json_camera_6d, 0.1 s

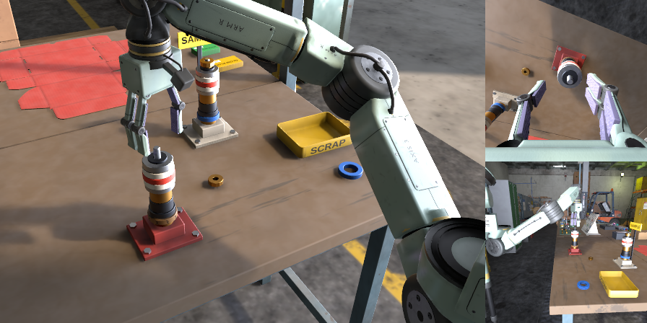R -144 -48 844, -2 81 59, -67 43 -61, 71. Camera 687, 2 -81 -58
{"arm": {"position": [-0.144, -0.048, 0.844], "rotation": [0.740, 0.408, -0.535, -0.672, 0.425, -0.606], "gripper": 0.071}}

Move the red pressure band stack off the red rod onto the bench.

{"arm": {"position": [-0.149, -0.015, 0.859], "rotation": [0.740, 0.407, -0.535, -0.672, 0.421, -0.609], "gripper": 0.071}}
